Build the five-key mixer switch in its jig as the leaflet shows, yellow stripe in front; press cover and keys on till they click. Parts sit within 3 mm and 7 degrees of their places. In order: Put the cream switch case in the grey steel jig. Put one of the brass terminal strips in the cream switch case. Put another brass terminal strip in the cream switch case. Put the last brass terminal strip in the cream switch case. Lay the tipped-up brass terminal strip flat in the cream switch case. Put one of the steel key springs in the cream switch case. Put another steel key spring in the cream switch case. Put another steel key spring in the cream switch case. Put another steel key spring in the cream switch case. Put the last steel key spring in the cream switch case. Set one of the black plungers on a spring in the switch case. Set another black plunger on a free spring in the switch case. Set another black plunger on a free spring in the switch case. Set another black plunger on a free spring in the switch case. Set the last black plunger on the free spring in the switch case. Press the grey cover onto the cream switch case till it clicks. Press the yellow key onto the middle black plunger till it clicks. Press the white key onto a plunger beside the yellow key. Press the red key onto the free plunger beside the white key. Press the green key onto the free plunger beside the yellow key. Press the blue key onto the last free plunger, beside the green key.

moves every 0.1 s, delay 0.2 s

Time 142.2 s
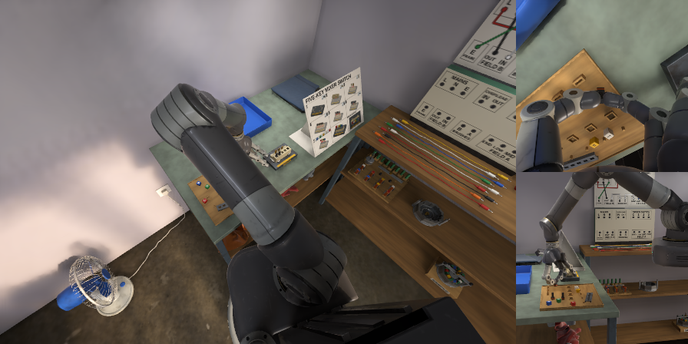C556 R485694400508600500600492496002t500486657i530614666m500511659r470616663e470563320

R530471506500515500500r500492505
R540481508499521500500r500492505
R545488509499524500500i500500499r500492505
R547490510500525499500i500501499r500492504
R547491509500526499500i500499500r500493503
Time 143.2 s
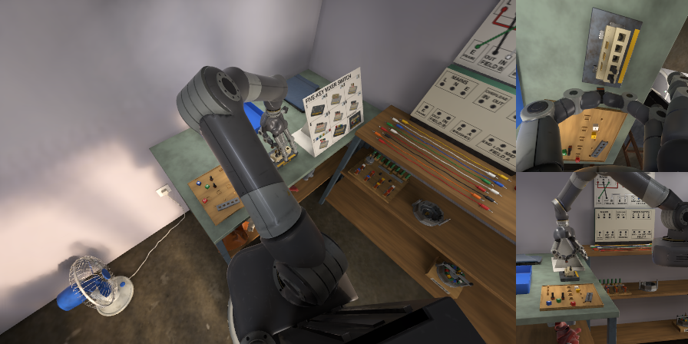C556 R526675409506600494570491429002t500486657i530602673m500511659r470595676e484562333

R510525501
R504519500
R501510499
R499503498501500500500
hold
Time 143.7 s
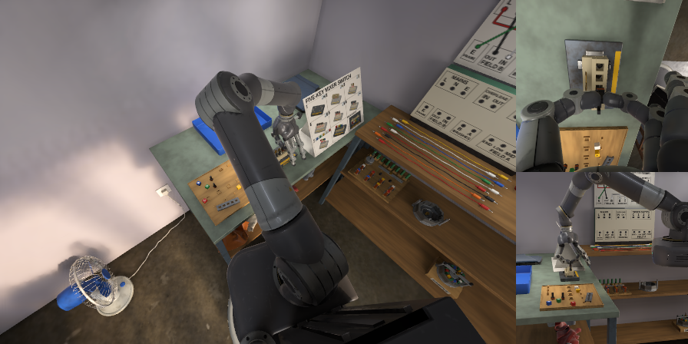C556 R534686411506600493563491423001t500486657i530601674m500511659r470594677e486569339

R500500499
hold
R500502499501500501500
R499503499501501502500
hold
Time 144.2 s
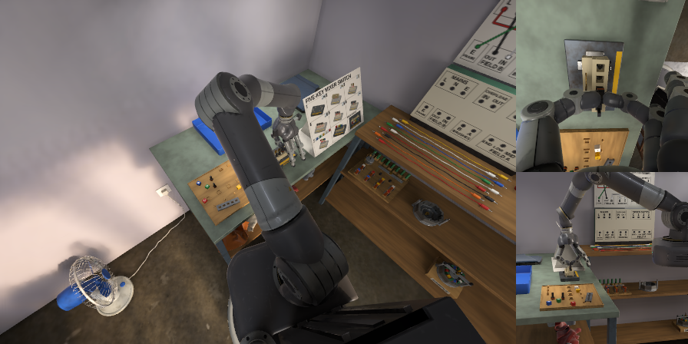C556 R534686410505600494563492423001t500486657i530601674m500511659r470594677e486568339

R500501499
hold
hold
R501501498
R501501498500499501500
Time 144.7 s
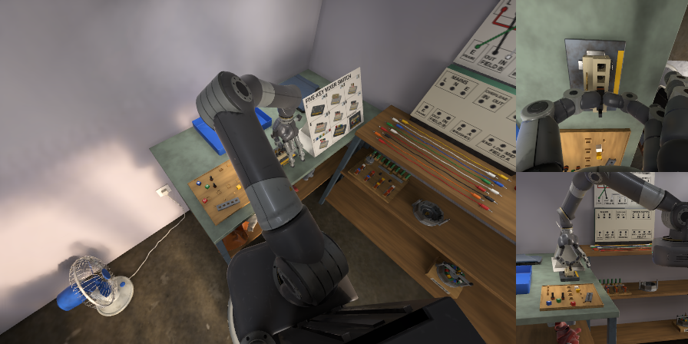C556 R534687411504600494563493422001t500486657i530601674m500511659r470594677e487568339

R500501499
R500502499
R500504498
R501505499
R501503499
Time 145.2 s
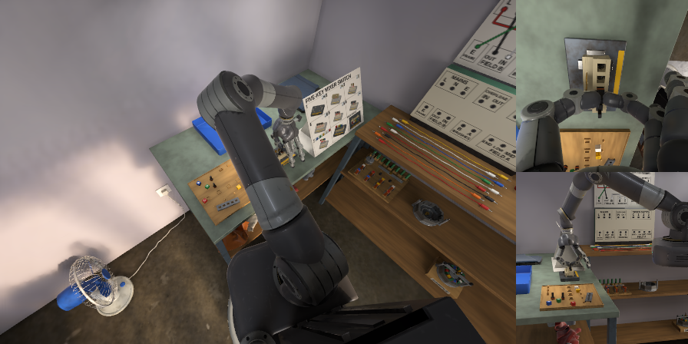C556 R534687410503600494563494423001t500486657i530601674m500511659r470594677e487568339

hold
hold
Rt500502499m500497499
Rt500500499m500499500
Rt500498500m500501500
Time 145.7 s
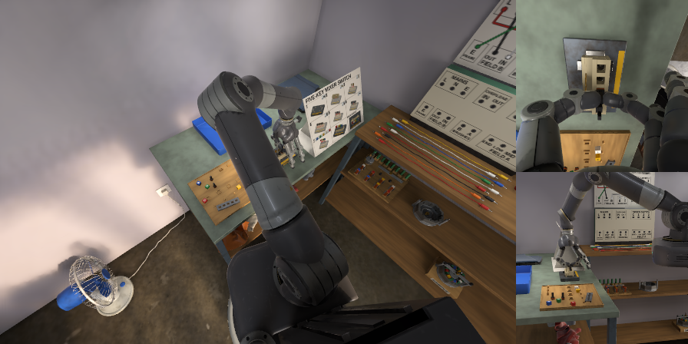C556 R534688410503600494563494423002t500486657i530601674m500511659r470594677e487569340

R500501499t500497500m500503500
hold
hold
Ri500508495m500501500r500510495
Rt500499501i500514491m500502501r500517491
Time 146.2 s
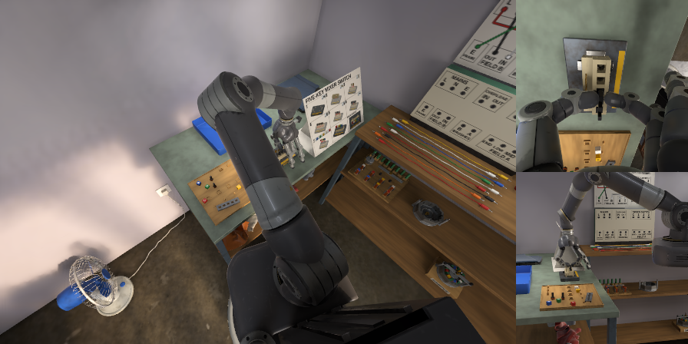C556 R534689410503600494563494423007t500483657i530601674m500514659r470594677e487569340

R499496498t500498501i500514491m500503501r500517491
R496488497i500514490r500516489
R485485493500496500500i500511491r500514490
R469490487500491500500i500508493r500511491
R458497482500487499500t500499500r500507494
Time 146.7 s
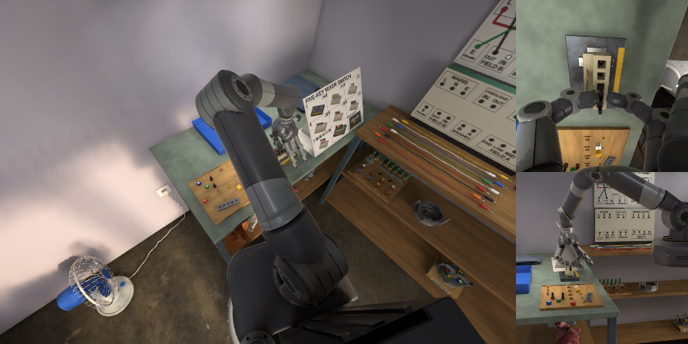C556 R530684409503600494565494425012t500482658i530620661m500517660r470617663e485566337

R454501480500485499500i500505496
R454503480500484499500r500502498e477498479
R454504480500483499500e478500479
R453503480500483500500e481500480
R454503480500485500500e483500481
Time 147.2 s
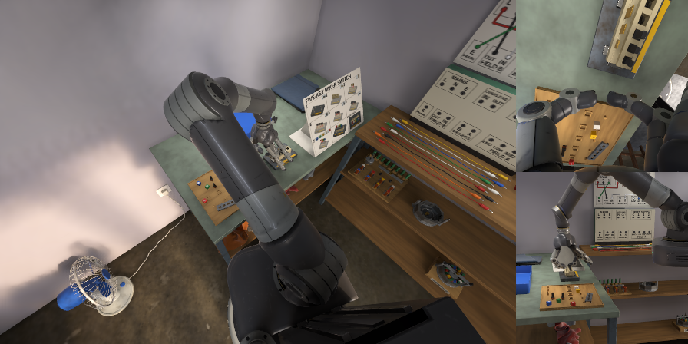C556 R506684399506600496584493446013t500481657i530624657m500517660r470624657e474560322

R455504480500489499500
R454504481500494500500
R454503481
R454503480
R454503480
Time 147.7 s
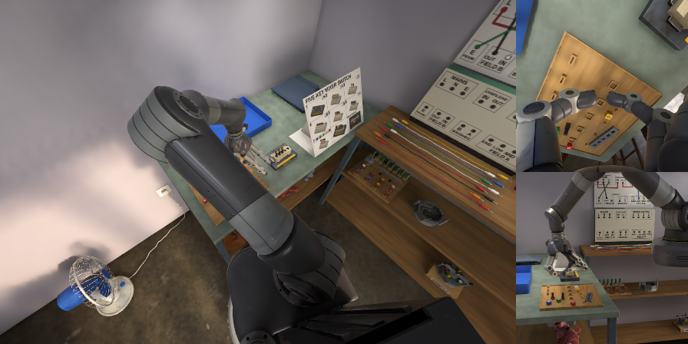C556 R480686389507600497592492462013t500481657i530625657m500517660r470625657e465559309

R454504480
R457505481
R462506483
R471508488
R482512492
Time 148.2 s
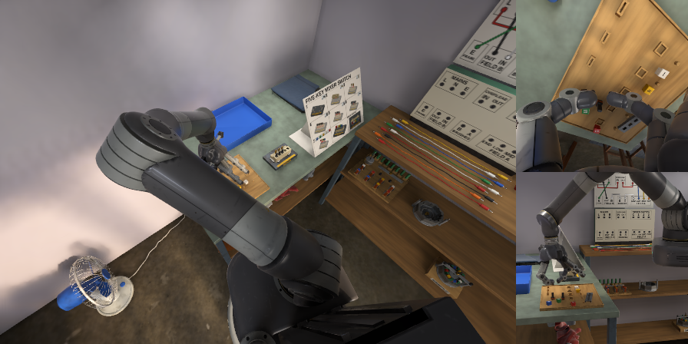C556 R455688378507600497592492462013t500481657i530625657m500517660r470625657e456562297

R492511496
R498505498
hold
hold
R501507499500496500500
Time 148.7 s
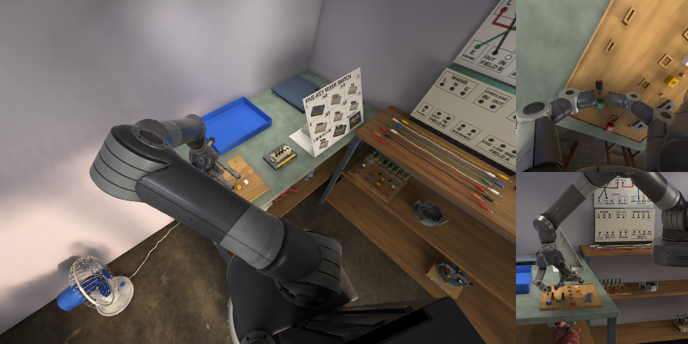C556 R450692376507600497592492462013t500481657i530625657m500517660r470625657e454565296

R500513500500493500500
R500513500500495500500
R500510500
R500506499
hold
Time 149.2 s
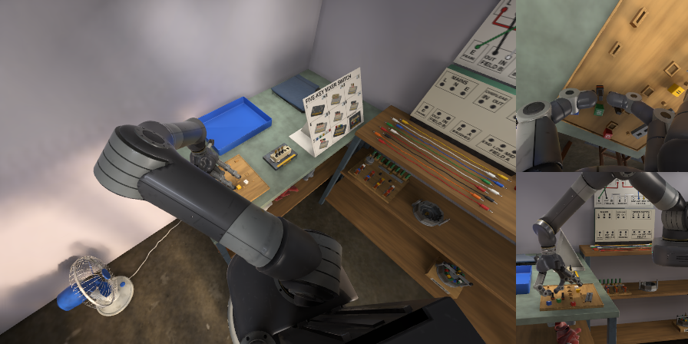C556 R450697377507600497595492468013t500481657i530625657m500517660r470625657e453568298

hold
Rt500504500m500496500
Rt500505500m500495500
Rm500495500
Rt500504500m500495500
Rm500495500
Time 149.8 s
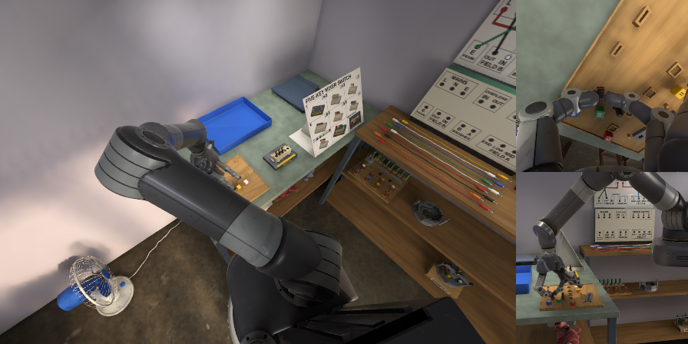C556 R450698377507600497595492468006t500484657i530625657m500513660r470625657e453568299

Rt500500499i500499501m500498498r500499501
Rt500501498i500496504m500495496r500495504
Rt500503497i500493506m500493495r500493506
R502500499t500503498i500491507m500494496r500492506
R507493501500501500500t500504498i500490508m500494497r500492506
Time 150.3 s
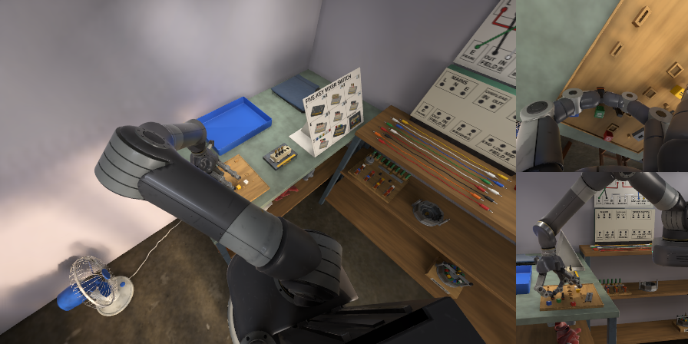C556 R450698377507600497595492468002t500485657i530621660m500511659r470621660e453568299

R514486505500503500500t500504499i500493505r500492506
R527485510500508500500i500497502r500492505
R538487515500512500500i500498501r500492505
R544489518500515500500i500497502m500493497r500492505
R546489518500517500500i500496502r500492505
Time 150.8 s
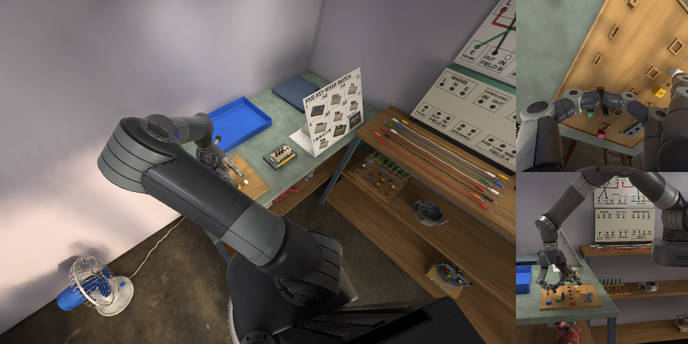C556 R461691381507600497590492458001t500486657i530609670m500511659r470608669e457564302

R546489518500517499500i500496502r500492504
R545490518500517499500i500497502r500491504
R545490518499517499500i500495502r500493503e509509525
R546489518500515500500
R546490518500510500500
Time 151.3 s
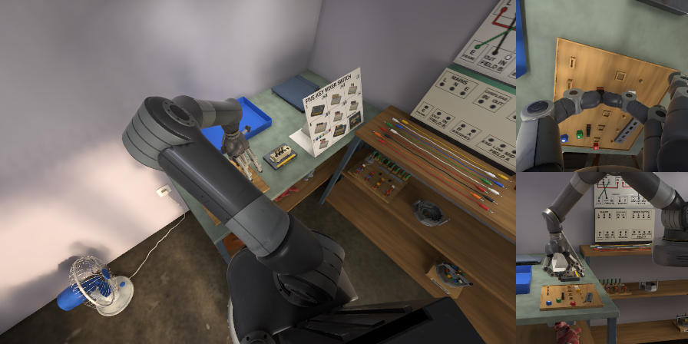C556 R486685392506600494572491431001t500486657i530603673m500510660r470596675e464563313

R546489518500506499500i500496502r500499501
R546489518500503499500i500495502
R545490518
R546489517
R546490517
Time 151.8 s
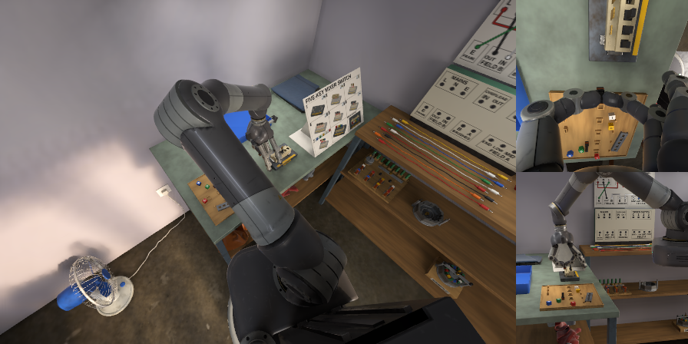C556 R512679403506600493563491423001t500486657i530595676m500510660r470595676e475563325

R545492518
R544497517
R535510513
R523523508
R511526503501500500500
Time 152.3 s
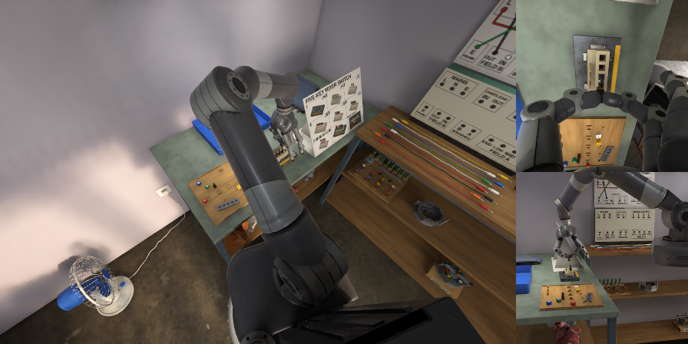C556 R535677412506600493563491423001t500486657i530595676m500510660r470594676e487565338

R503520501
R500511499
hold
hold
hold
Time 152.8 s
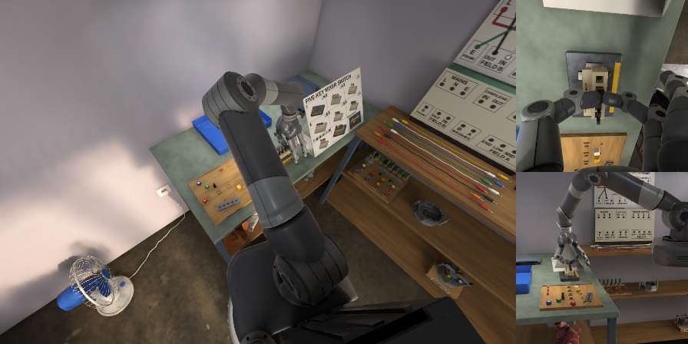C556 R538686413506600493563491423001t500486657i530595676m500510660r470594676e489570342

R500502499500501502500
R500503500500501503500
R501502500500501502500
hold
hold
hold
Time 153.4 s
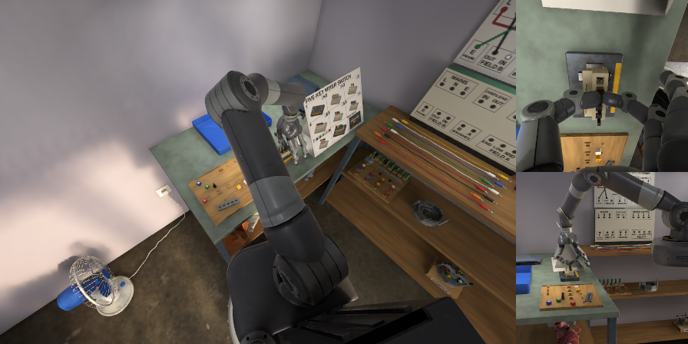C556 R538687414503600493563493422001t500486657i530595676m500510660r470594676e491570343

R499501498499500500500
R498501497
R499502497
R500503498
R500504499
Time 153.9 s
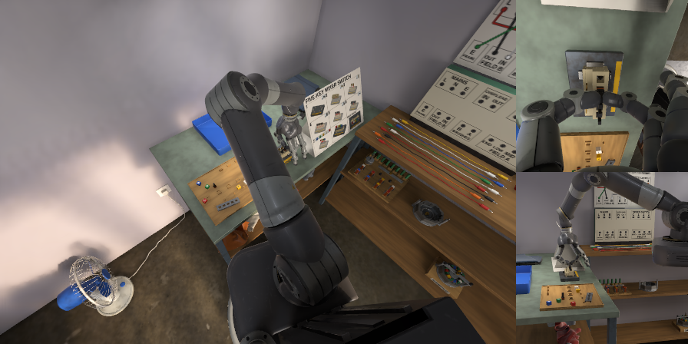C556 R537687413503600492562492422001t500486657i530595676m500510660r470594676e490570343

R500505499
hold
hold
R500501498
R500498498
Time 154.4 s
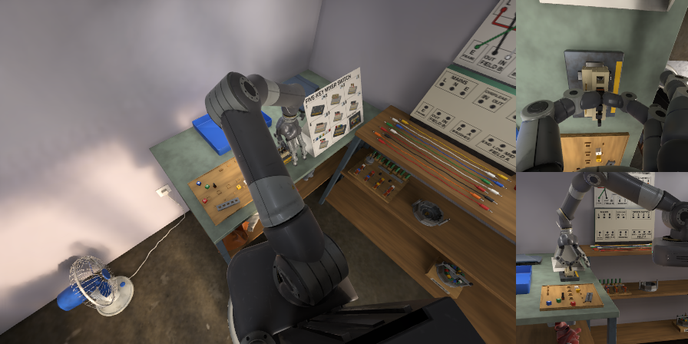C556 R537688413503600492563492422001t500486657i530595676m500510659r470594676e490571343

R499498498503500497500
R499499498506500493500
R498499498506500492500
R499500498505500493500
R501501499503500495500
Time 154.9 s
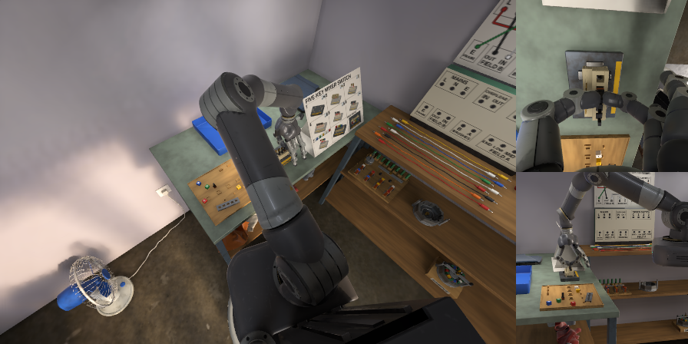C556 R537687413508600496562492422001t500486657i530595676m500510660r470594676e486570340

hold
hold
R501501500500500501500
R502501500499500502500
hold
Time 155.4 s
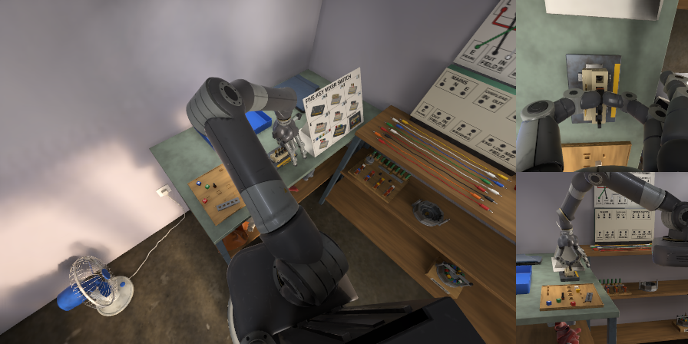C556 R537687413515599501562492422001t500486657i530595676m500510660r470594676e482570337

R501501499
R500501499
hold
hold
hold
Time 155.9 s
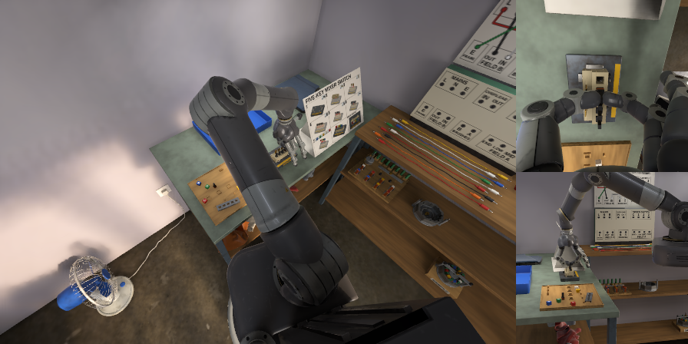C556 R537687413513599500562492422001t500486657i530595676m500510660r470594676e483570338

hold
R500501499
R499501498
hold
R500502498499500500500
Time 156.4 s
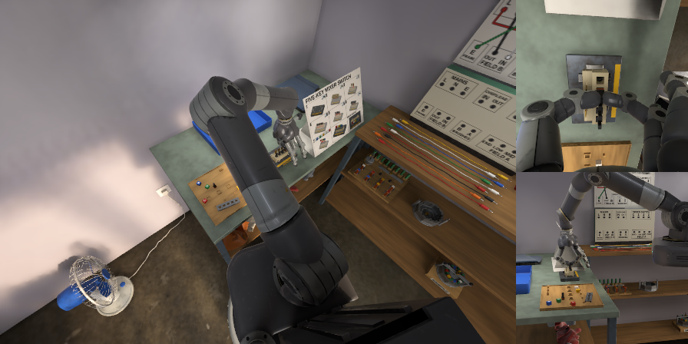C556 R537688413513599500562492422001t500486657i530595676m500510660r470594676e483570338

R501502499498500501500
R502502500496500505500
R503502501495500507500
R502502501496500505500
hold
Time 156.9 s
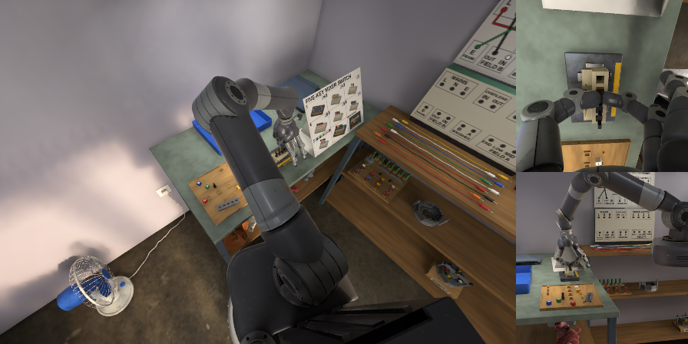C556 R538688413509599496562491422001t500486657i530595676m500510660r470594676e487571341

hold
hold
Rt500503498m500495498
Rt500501499m500498499
Rt500499500m500501500
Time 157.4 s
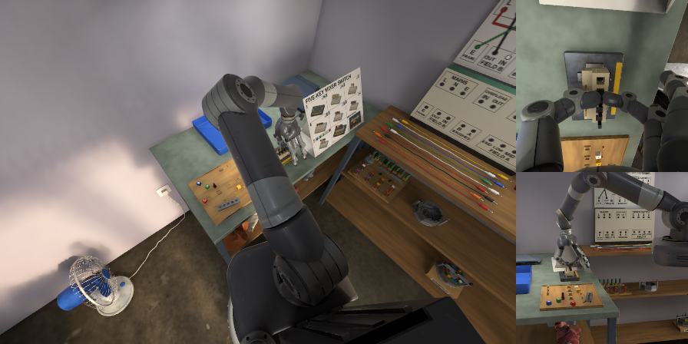C556 R537689413506600493562491422001t500486657i530595676m500510660r470594676e488571342

Rt500498500m500502500
Rt500496500m500503500
hold
Ri500502499m500503500r500502499
Rt500499500i500515492r500515492
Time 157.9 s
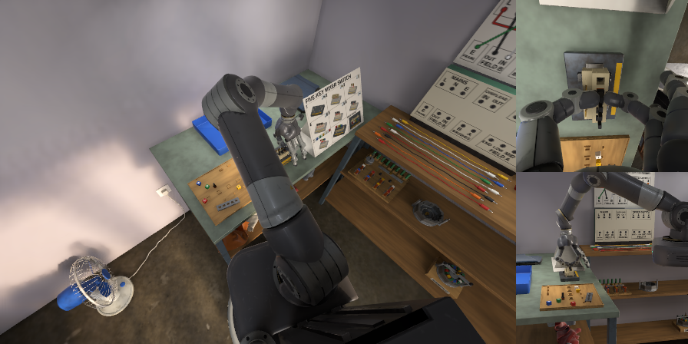C556 R537689413506600493562491422007t500483657i530595676m500513660r470594676e489571342

R500499498i500520489m500503500r500520489
R499491497t500499501i500517490r500520488
R494483495500498500500i500514490r500515489
R480483488500491500500i500511491r500511491
R465489479500484501500i500509493
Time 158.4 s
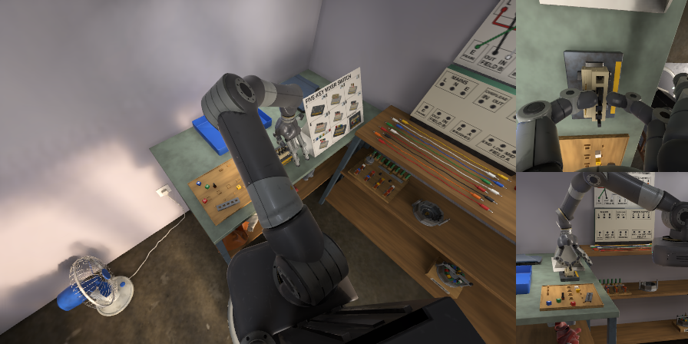C556 R537686413506600493563491423012t500481658i530614666m500517660r470615665e488569340

R457497475500478500500e479487475
R455503474500474500500r500502498e479490475
R454506473500472500500
R454506473500470500500
R455506473499469500500
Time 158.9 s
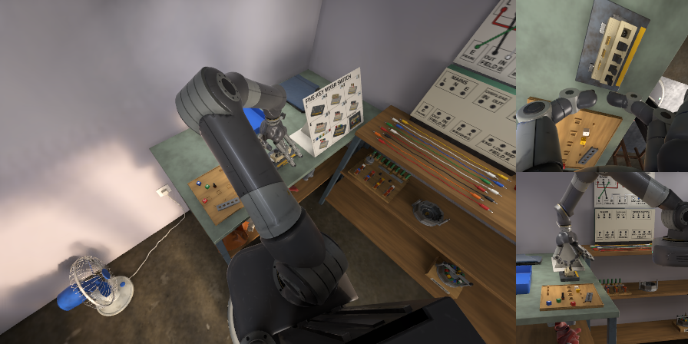C556 R516683401507600496587492452013t500481658i530624657m500517660r470624657e479558324

R455506474499469500500i500500499
R455506474500468500500
R455506473500468501500i500501499
R455505473499469501500
R455506473499470500500
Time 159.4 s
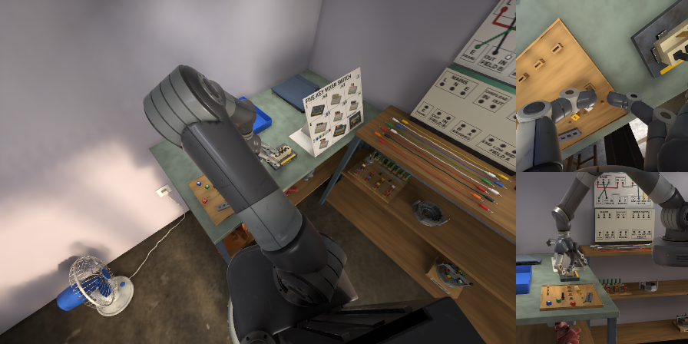C556 R490686387509600501599491512013t500481658i530624657m500517660r470624657e475550310

R455506473500472500500
R456506474500475501500
R460506476500479501500
R465506479500483500500
R473507484500490500500
